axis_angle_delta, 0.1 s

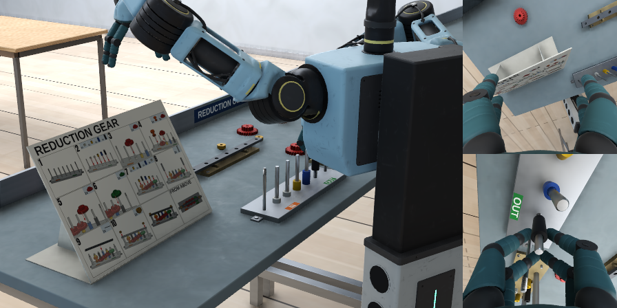R 392 -112 81, 13 -11 -99, 71 71 1, 15, tips 19 -16 131, 19 15 131, -19 7 128, -19 -6 128. L 431 382 388, 0 0 -100, 0 -100 0, 112, tips 19 66 131, 19 -66 131, -19 -66 131, -19 66 131. Base. Camera -1076 1028 733, 81 -48 -34, -51 -86 0

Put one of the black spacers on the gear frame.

right position: 0.0 0.0 -2.2; rotation: 0.74 -0.67 0.01 0.2; gripper: 0.0; thumb: 0.0 1.2 -0.4; index: 0.0 -1.8 -0.8; middle: 0.0 -0.9 -0.4; ring: 0.0 0.9 -0.4
left position: 0.0 0.0 0.0
base: 0.0 0.0 0.0
